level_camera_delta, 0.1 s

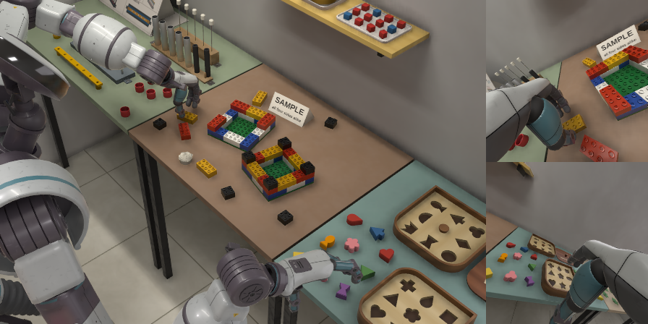R 163 1093 774, 35 93 13, 87 -37 33, 119, tips 21 -14 152, 30 130 154, 6 130 155. L -193 1232 1592, 0 100 0, -49 0 -87, 41, tips 21 -27 153, 30 -89 154, 6 -88 155. Base. Camera 1281, 0 68 73, 100 1 0

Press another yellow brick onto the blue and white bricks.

R500500500t500500500i500500500m500500500 L499505499t500500500i500500500m500500500 B500500500
